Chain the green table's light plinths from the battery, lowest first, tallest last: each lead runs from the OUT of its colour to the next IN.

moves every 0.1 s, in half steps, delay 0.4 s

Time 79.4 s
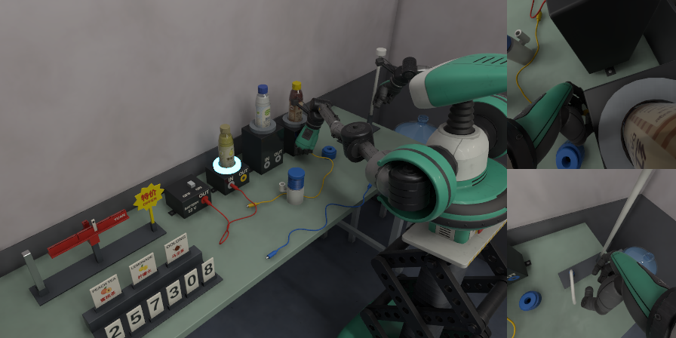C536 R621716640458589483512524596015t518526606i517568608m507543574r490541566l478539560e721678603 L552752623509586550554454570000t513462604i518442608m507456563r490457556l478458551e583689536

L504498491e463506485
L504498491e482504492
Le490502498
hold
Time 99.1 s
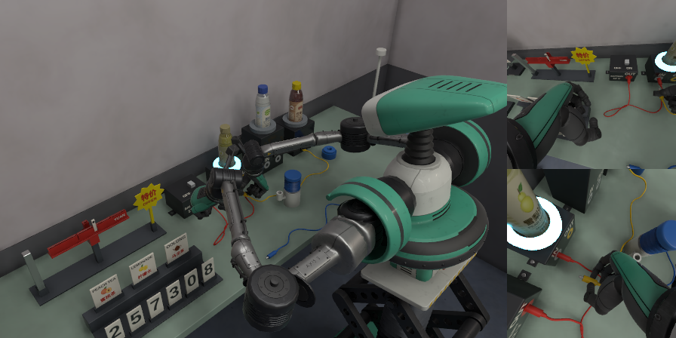C536 R494748539449585487564547561001t517534606i519556608m507545563r490542556l478542551e584690548 L477711484525591533594485470014t517474606i517432608m507456574r490460566l478460559e513675379

R507514561491504505500
R517518563489504506500
R525518565489504506500t500507496m500501499r499501500
R526518563489504506500
R522516552490504504500
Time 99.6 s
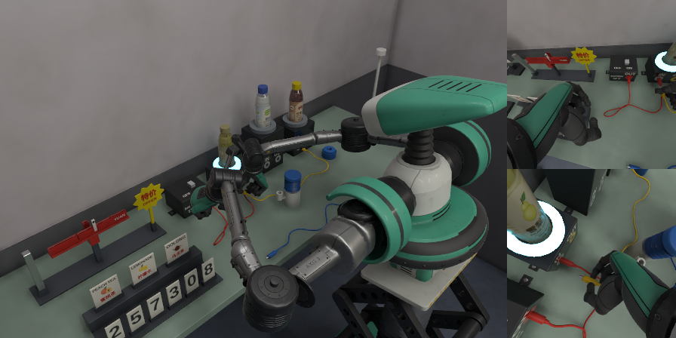C536 R493749546448584486564549559001t517534606i519556608m507545563r490542556l478542551e586691551 L477711484525591533594485470014t517474606i517432608m507456574r490460566l478460559e513675379

R513510538492502503500
R501504524
R494502515
R492500508
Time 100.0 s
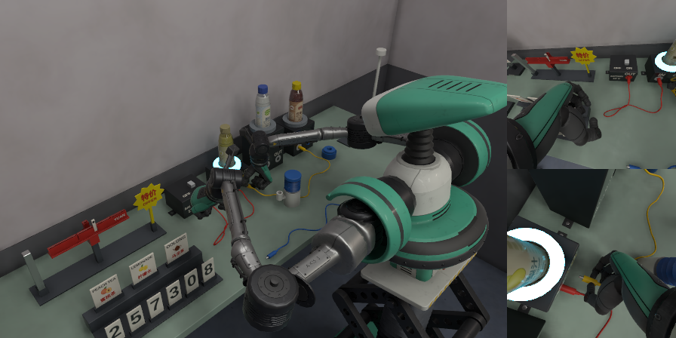C536 R498753559444581480564557552001t517534606i519556608m507545563r490543556l478542551e593694558 L477711484525591533594485470014t517474606i517432608m507456574r490460566l478460559e513675379

R493498506
R494498508
R493498506
hold
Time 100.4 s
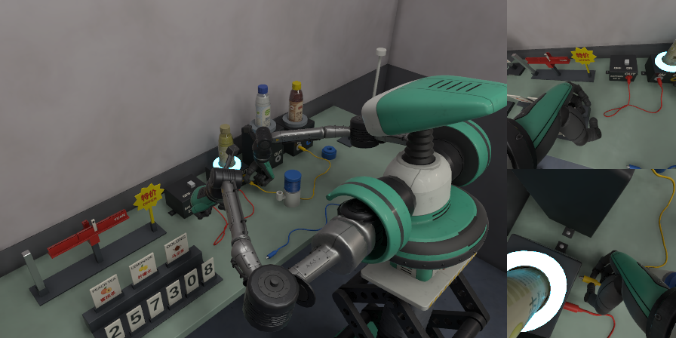C536 R498754564443579478563559551002t517534606i519556608m507546562r489543556l478542551e593694558 L477711484525591533594485470014t517474606i517432608m507456574r490460566l478460559e513675379

R497500503
hold
hold
hold
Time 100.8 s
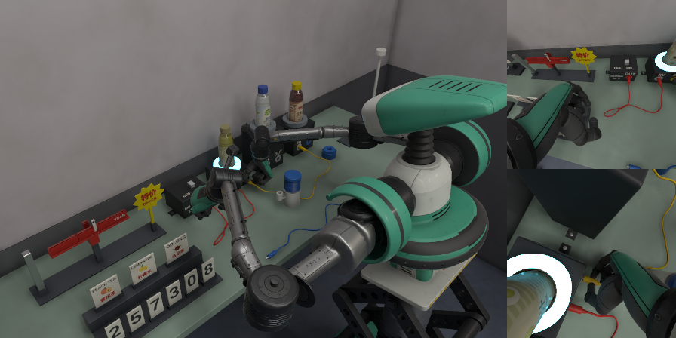C536 R497754565443580478563559551001t516535606i519557608m507546562r489543556l478542551e592694557 L477711484525591533594485470014t517474606i517432608m507456574r490460566l478460559e513675379

Rt502514493i503485491m500499502r500500501l501499501
R495498502t504523485i505477483r500499501
R494498504t506528480i507473478r500500501
R491498505i506473477m500500499
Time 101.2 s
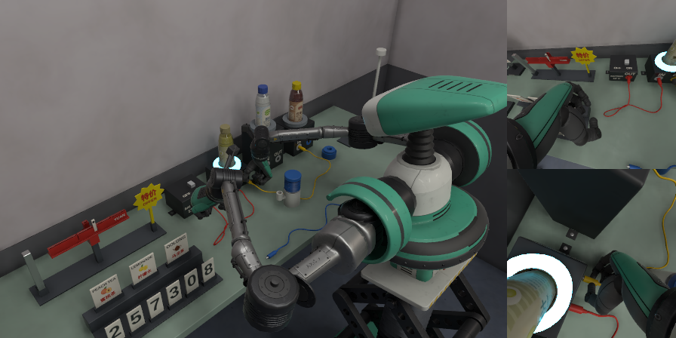C536 R496754565443579479563559551001t516535606i519557608m507546562r489543556l478542551e592694557 L477711484525591533594485470014t517474606i517432608m507456574r490460566l478460559e513675379

R491498507r500501499l500501499
R490496509i507472477
R489496511
R486496512
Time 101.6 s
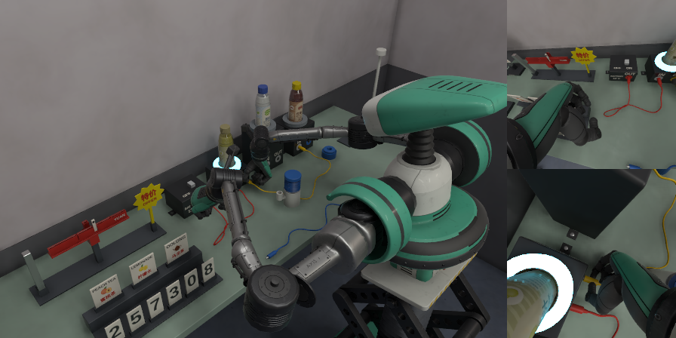C536 R496754565443580478563559550000t515536605i519557607m507545564r490543557l478541552e591694556 L477711484525591533594485470014t517474606i517432608m507456574r490460566l478460559e513675379

R486496514
R486496514
hold
hold
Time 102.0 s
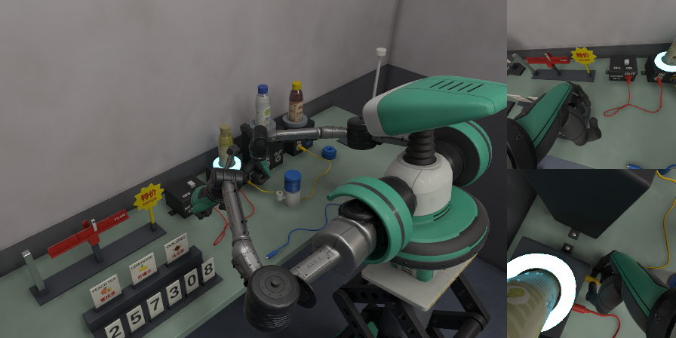C536 R495754566443580478563559550000t514538605i518558608m507545563r490543556l478542551e590693555 L477711484525591533594485470014t517474606i517432608m507456574r490460566l478460559e513675379

hold
R489496511
R487494510
hold
R488494504
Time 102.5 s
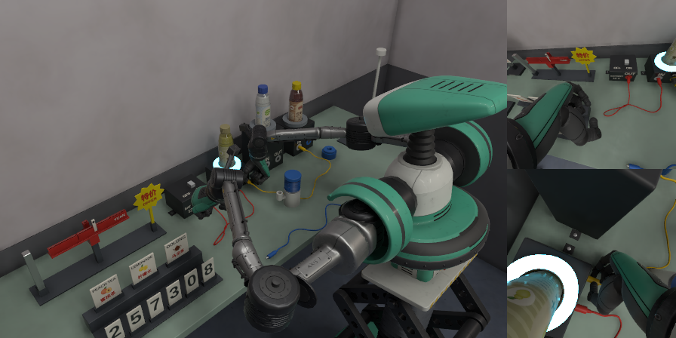C536 R495754566443580479564559550000t513538604i518558608m507545563r490543556l478542551e589693554 L478711484525591533594485470014t517474606i517432608m507456574r490460566l478460559e513675379

hold
R490494502
hold
hold
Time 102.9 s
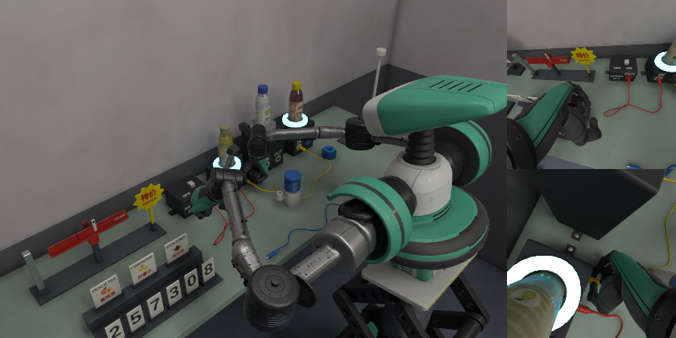C536 R494754567443580479564559550000t513538604i518558608m507545563r490543556l478542551e588693554 L477711484525591533594485470014t517474606i517432608m507456574r490460566l478460559e513675379

R494494500
R497494497
R498496495
R499494493
R499494493
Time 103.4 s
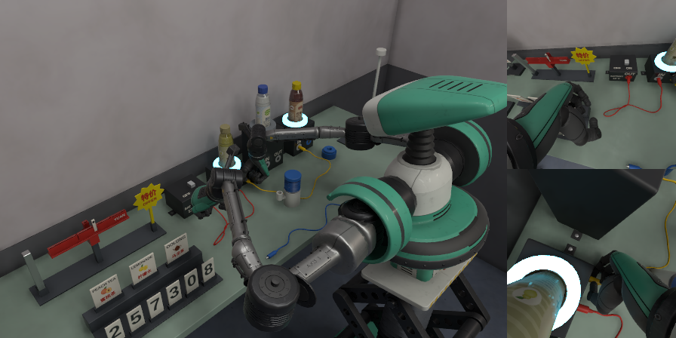C536 R494753567443580479564559550000t514539604i518558608m507545563r490543556l478542551e589693554 L477711484525591533594485470014t517474606i517432608m507456574r490460566l478460559e513675379

hold
hold
R499496493500500500500
hold
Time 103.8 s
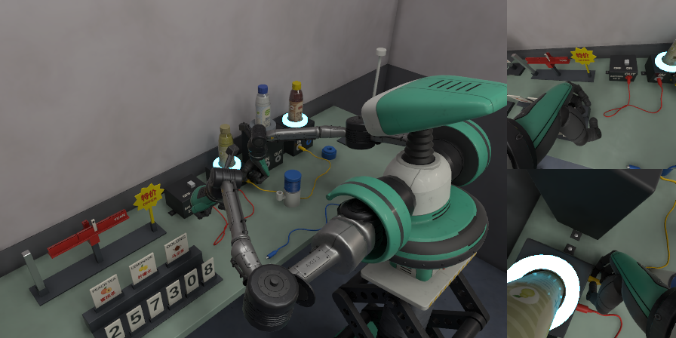C536 R494753567443580479564559550000t515538605i518558608m507545563r490543556l478542551e589693555 L477711484525591532594485470014t517474606i517432608m507456574r490460566l478460559e513675379

hold
hold
hold
Rt503514491i503483490
R498494495t499500500i500499500
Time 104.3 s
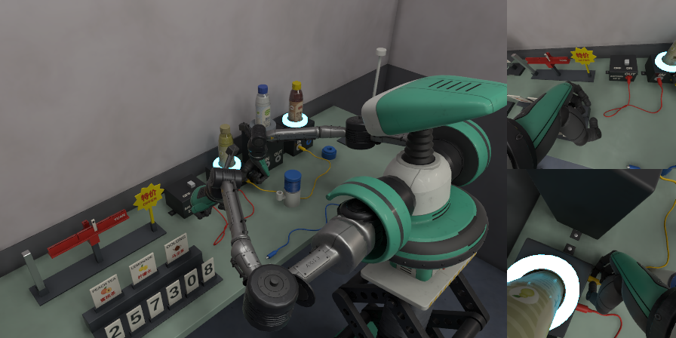C536 R494754566443580479564559550000t515538605i519558608m507545563r490543556l478542551e589693555 L477711484525591532594485470014t517474606i517432608m507456574r490460566l478460559e513675379

Rt500499500i500501500
R500492494t500498500
R516478492t501498500i500500499
R535456489t500497500i499501499
R545438480t501492502i499506498m500499504r500498503l501498502
R548430468t501491501m500499507r500499503l500499503
R545426458m500498507r500498507l501498505
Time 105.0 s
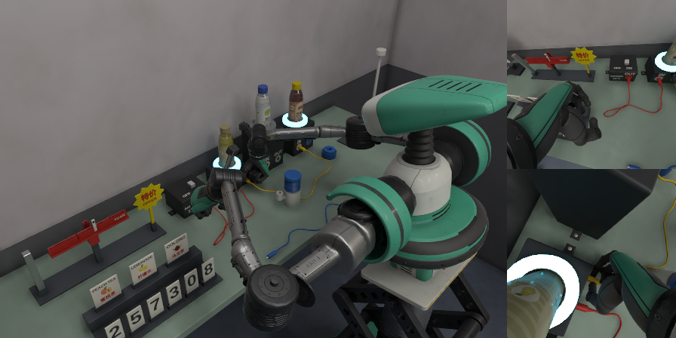C536 R495753566443580479564559550002t515536605i518562609m507545563r490543556l478542551e591692557 L477711484525591532594485470014t517474606i517432608m507456574r490460566l478460559e513675379

R544424451t501497500i500501500m500500506l500499504
R543424449m500500504r500500504
R543422449m499501503r500500502l500500502
R543422449r500500502
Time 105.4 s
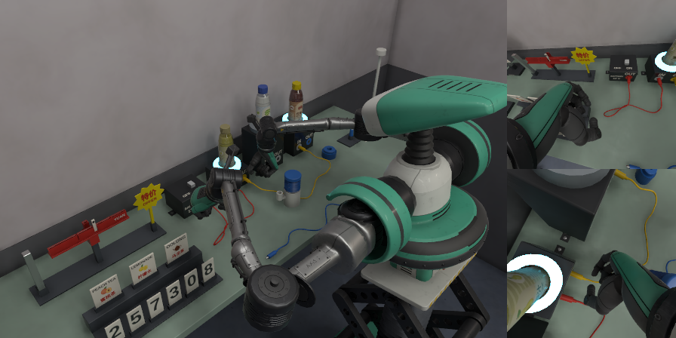C536 R504740561443579479563559550012t516528606i517567607m507543568r490542559l478541553e600688566 L477711484525591533594485470014t517474606i517432608m507456574r490460566l478460559e513675379

R543422449m500500501l501500502e514454512
R542426450e517434511
R540428451r500499501e518430508
R536434454e516436502
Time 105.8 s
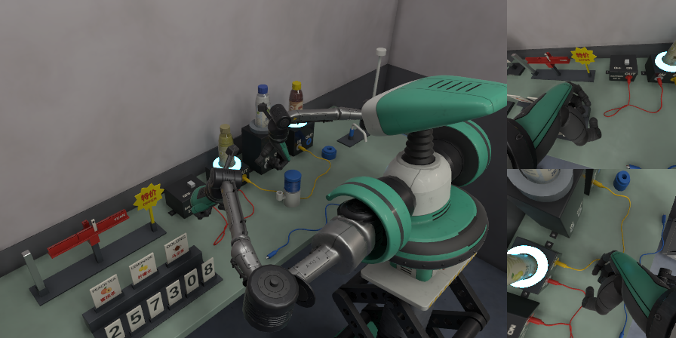C536 R513723551443579479563559550014t517526606i517567607m506543573r490541564l478540557e604683570 L477711484525591533594485470014t517474606i517432608m507456574r490460566l478460559e513675379

R533446462l500499501e513444499
R520466478e511466500
Re503488499
hold
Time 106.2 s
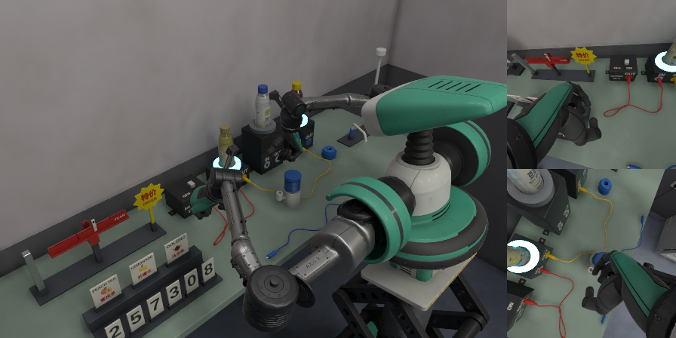C536 R522708540443579479563559550014t517526606i517567607m506543574r490540566l479540559e608669571 L477711484525591533594485470014t517474606i517432608m507456574r490460566l478460559e513675379

hold
B500499500
B501490500
B501476500
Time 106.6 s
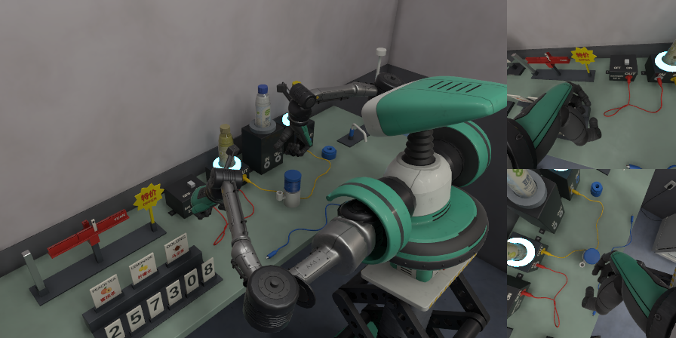C536 R525702537443580479564558550014t517526606i517567607m506543574r490540566l478539560e609664571 L477711484525591533594485470014t517474606i517432608m507456574r490460566l478460559e513675379

B502464500
B502463499
B502472499
hold
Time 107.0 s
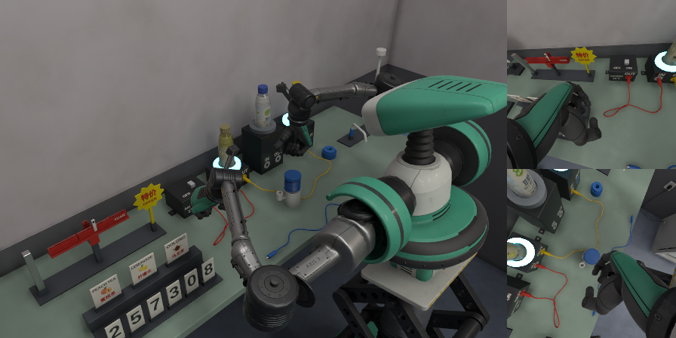C536 R526703537444580479564558551014t517526606i517567607m506543574r490540566l478539560e612665574 L478712485525591533594485470014t517474606i517432608m507456574r490460566l478460559e516675382

hold
hold
hold
hold
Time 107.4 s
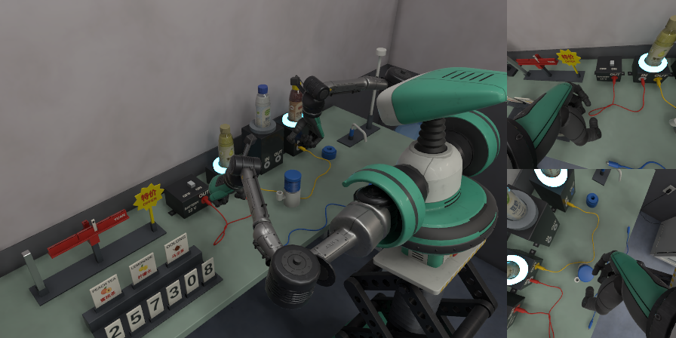C536 R538703551443579478563559550014t517526606i517567607m506543574r490540566l478539560e620665583 L490710498524592532594486470014t517474606i517432608m507456574r490460566l478460559e524675391

hold
hold
hold
hold
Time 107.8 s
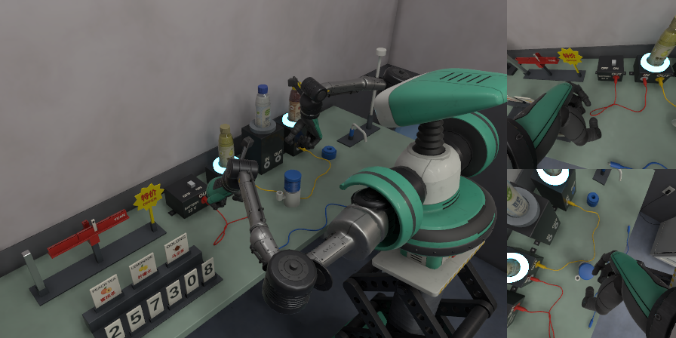C536 R535703547444580479564558551014t517526606i517567607m506543574r490540566l478539560e619665582 L487711495525591533594485470014t517474606i517432608m507456574r490460566l478460559e523675390

hold
R503500503
R512508507501506498500
R532526517502518490500e515492506
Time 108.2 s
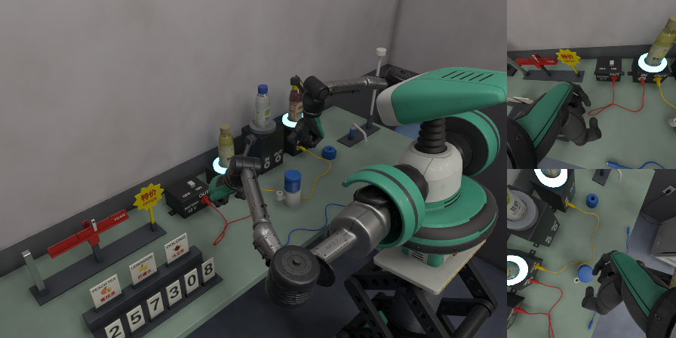C536 R536703548444580479564558550014t517526606i517567607m506543574r490540566l478539560e620665582 L488711496525591532594485470014t517474606i517432608m507456574r490460566l478460559e523675391

R558548533501532481500e531486513
R589564547503548473500e545480516
R619576558506562466500e555480518
R645576558507572462500e564478518
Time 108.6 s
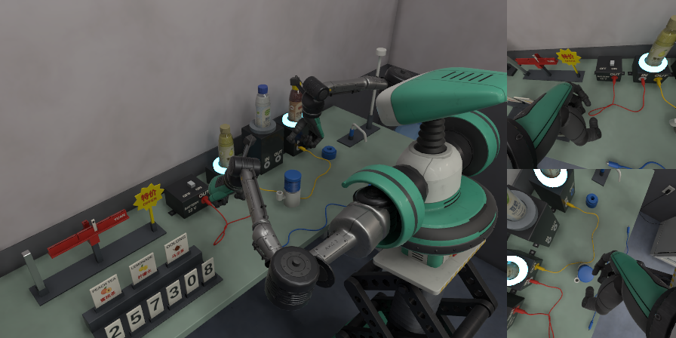C536 R538704549444581481566557548014t517526606i517567607m506543574r490540566l478539560e621664583 L488711496525591532594485470014t517474606i517432608m507456574r490460566l478460559e523675391

R663574550509578458500e570484518
R669562537508578456500e570486514 Le502496501
R663550520508572456500e565492510
R640534506508564460500e556492506
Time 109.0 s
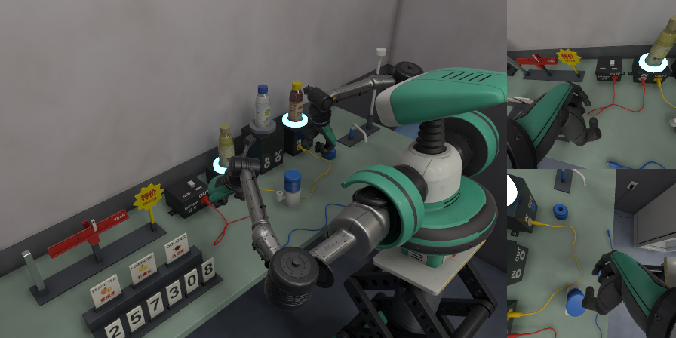C536 R559719561459591503590540519014t517526606i517567607m506543574r490540566l478539560e633660587 L488711496525591533594485470014t517474606i517432608m507456574r490460566l478460559e523675391

R609520498505550467500e544496503
R572510493503532477500e530496501
R535504495501514487500
hold
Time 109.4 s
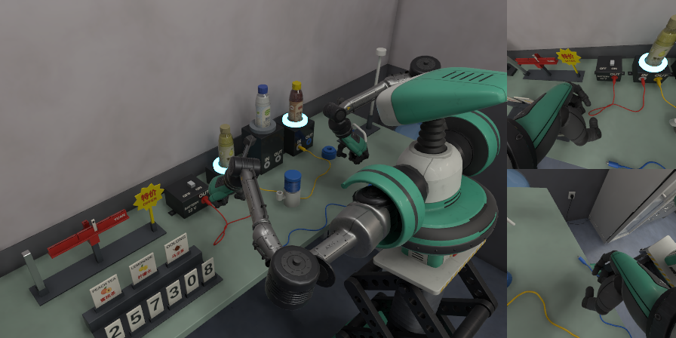C536 R595732569496597523594511469014t517526606i517567607m506543574r490540566l478539560e647658590 L488711496525591532594485470014t517474606i517432608m507456574r490460566l478460559e523675391

R498498499500502500500
hold
R500500500500500500500
R502518501
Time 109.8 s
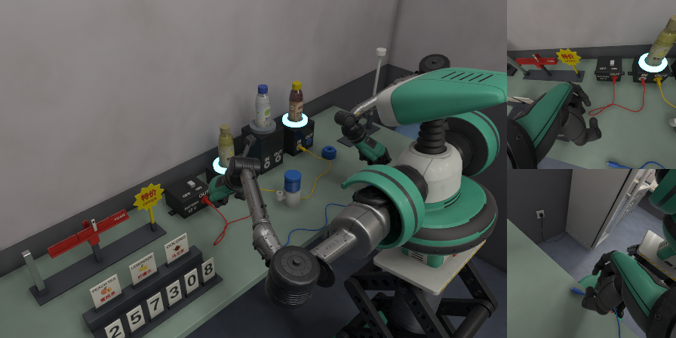C536 R609734568513596524587500451014t517526606i517567607m506543574r490540566l478539560e651658590 L488711496525591532594485470014t517474606i517432608m507456574r490460566l478460559e523675391

R502548501
R499566502
R499568502
R500562500
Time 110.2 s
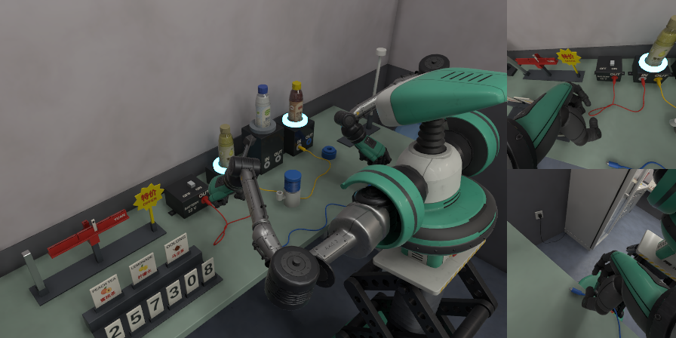C536 R609734568513596524587500451014t517526606i517567607m506543574r490540566l478539560e651658590 L488711496525591532594485470014t517474606i517432608m507456574r490460566l478460559e523675391

R500552500
R500534500
hold
hold
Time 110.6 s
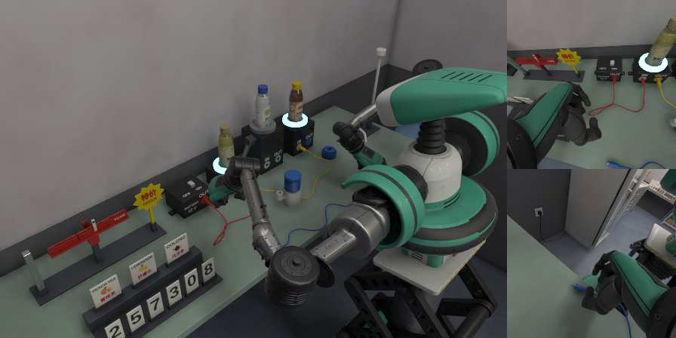C536 R609748568514596524587500451014t517526606i517567607m506543574r490540566l478539560e647665591 L488711496525591532594485470014t517474606i517432608m507456574r490460566l478460559e523675391

hold
hold
R502500501
hold
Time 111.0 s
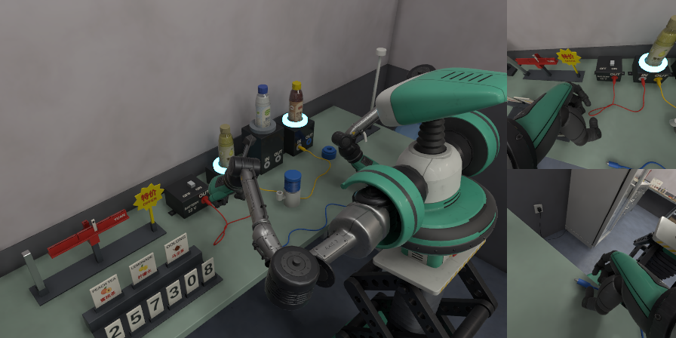C536 R609754568514596524587500451014t517526606i517567607m506543574r490540566l478539560e645667591 L488711496525591532594485470014t517474606i517432608m507456574r490460566l478460559e523675391

hold
R500498500
R500500500
R501504503
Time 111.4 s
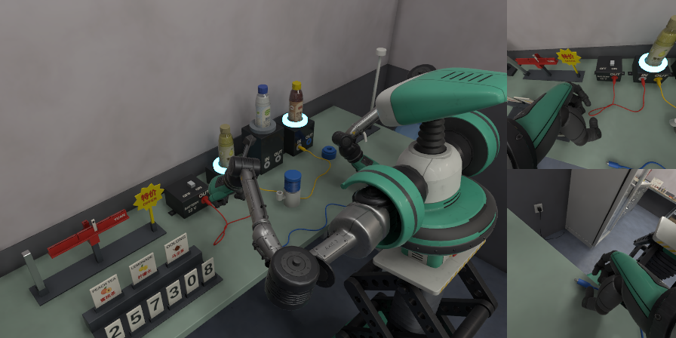C536 R609754568513596524587500451014t517526606i517567607m506543574r490540566l478539560e646667591 L488711496525591532594485470014t517474606i517432608m507456574r490460566l478460559e523675391

R501508503
R501510503
R501510503
R501508503
R502508501
R502508501
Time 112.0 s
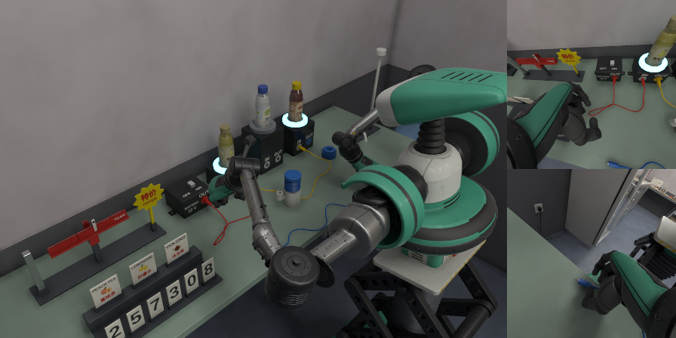C536 R609755569513596524587500451014t517526606i517567607m506543574r490540566l478539560e645668591 L488711496525591532594485470014t517474606i517432608m507456574r490460566l478460559e523675391

R501508503
R501508503
R501510503
R499510502
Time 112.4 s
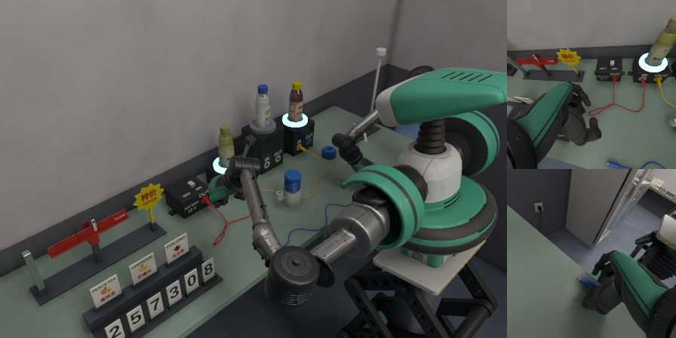C536 R609757569513596524587500451014t517526606i517567607m506543574r490540566l478539560e645669591 L488711496525591532594485470014t517474606i517432608m507456574r490460566l478460559e523675391

R500508500
R501508498
R501508498e490498498
R500508500
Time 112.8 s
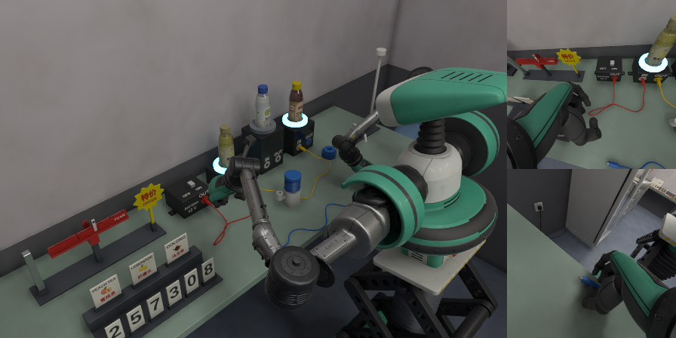C536 R609759570514596524587500451014t517526606i517567607m506543574r490540566l478539560e645670592 L488711496525591532594485470014t517474606i517432608m507456574r490460566l478460559e523675391

R500506500
R500506500
R500508500
R500508500e502514501
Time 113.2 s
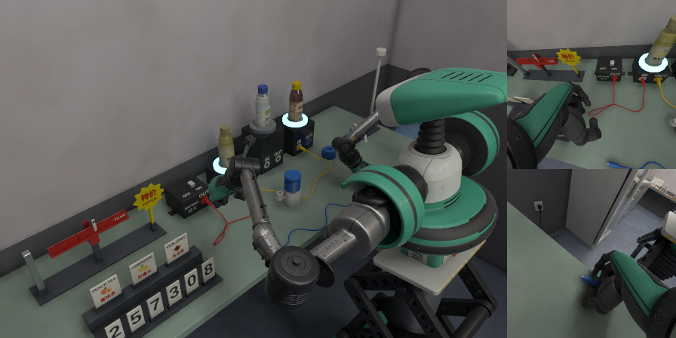C536 R609761570514596524587500451014t517526606i517567607m506543574r490540566l478539560e643670591 L488711496525591532594485470014t517474606i517432608m507456574r490460566l478460559e523675391

R502498501e498500499
R502498501t500499501e498494499
hold
hold
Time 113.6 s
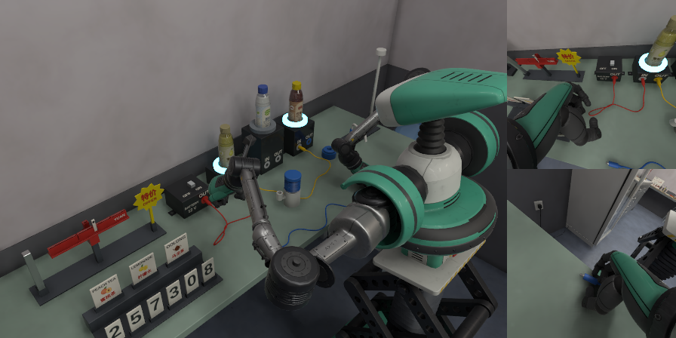C536 R609762570513596524587500451013t517527605i518567607m506543574r490540566l478539560e643671591 L488711495525591533594485470014t517474606i517432608m507456574r490460566l478460559e523675391

hold
hold
Rt500504500i500496500
Rt500505500
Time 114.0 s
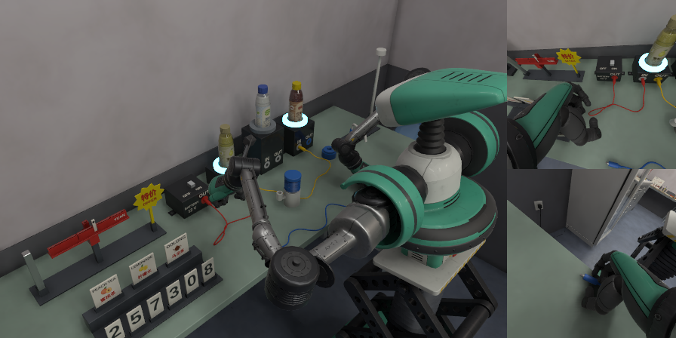C536 R609762570513596524587500451014t517526606i517567607m506543574r490540566l478539560e643670591 L488711496525591532594485470014t517474606i517432608m507456574r490460566l478460559e523675391

Ri500495500
Rt500503500i500495500
hold
Rt500502500i500495500
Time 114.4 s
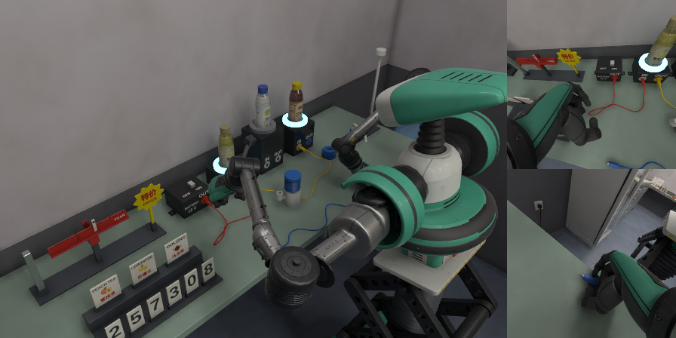C536 R609762570513596524587500451010t517529606i518565607m506543574r490540566l478539560e643670591 L488711496525591532594485470014t517474606i517432608m507456574r490460566l478460559e523675391

Rt500502500i500495500
Rt500503500
Rt500499500i500499500
Rt501502498i501497498m500500499r500501499l500501499
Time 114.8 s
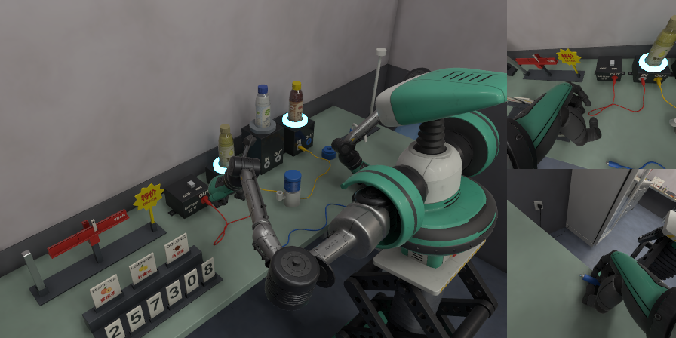C536 R609762570513596524587500451005t517532606i518560608m506543574r490540566l478539560e643670591 L488711496525591532594485470014t517474606i517432608m507456574r490460566l478460559e523675391

Rt501505497i501495496m500500497r500500497l501500497
Rt501507497i501494496l501501497
Rm500500497r500500497
Rt500507497i501493497m500500497r500500497l501501497
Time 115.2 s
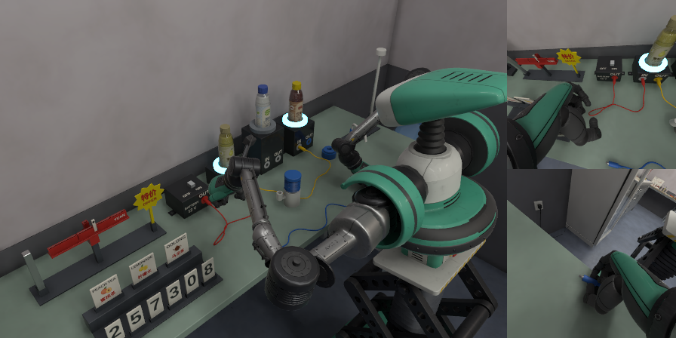C536 R609761570513596524587500451003t518532606i518557608m507543574r490540566l478539560e643670591 L488711496525591532594485470014t517474606i517432608m507456574r490460566l478460559e523675391

Rm500500497r500500497
Rm500500497r500500497l500500498
Rm500500497r500500497l500500498
R500490500
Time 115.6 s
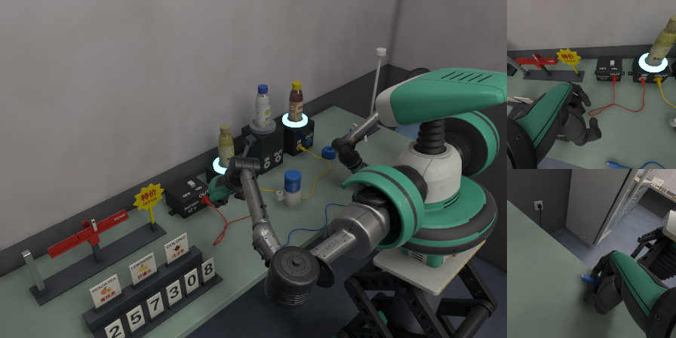C536 R609762570513596524587500451001t518534606i519557607m507543570r490540562l479540556e643670591 L488711496525591532594485470014t517474606i517432608m507456574r490460566l478460559e523675391

R500468500500498500500m500500497r500501498l500501498
R499442502500494500500
R495424507500490500500
R489420515500482500500m500501498r500501499l500501499
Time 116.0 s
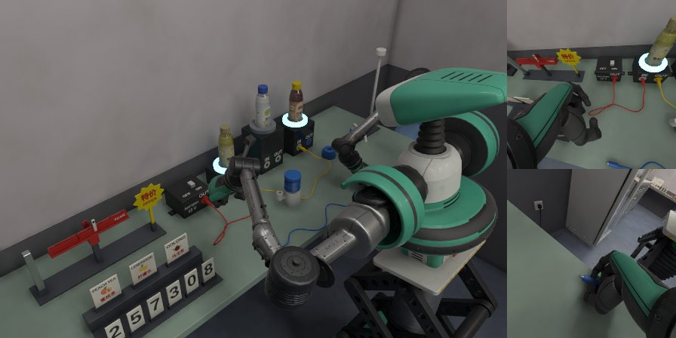C536 R609761570513596524587500451001t518534606i519557607m507543566r490540559l479540553e643670591 L488711496525591532594485470014t517474606i517432608m507456574r490460566l478460559e523675391

R480434528501472498500
R472454541501466498500
R468472545501464498500m500501500r499501499
R468486547502464501500e482482492
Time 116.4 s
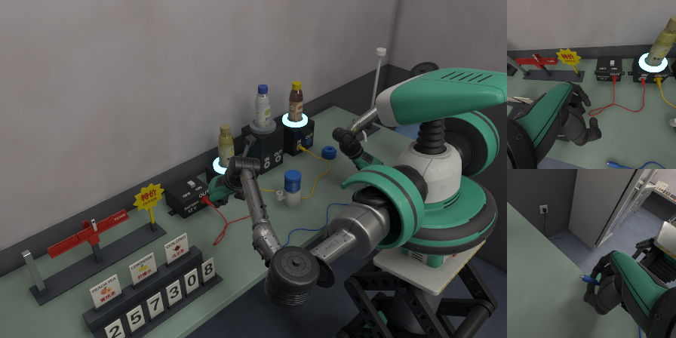C536 R608746571511596525591500458001t518534606i519557607m507544564r490541557l478541552e647663591 L488711496525591532594485470014t517474606i517432608m507456574r490460566l478460559e523675391

R468494547502464501500e483490495
R468498547502464501500e486494496
R468498547500464500500
R468500547501462498500
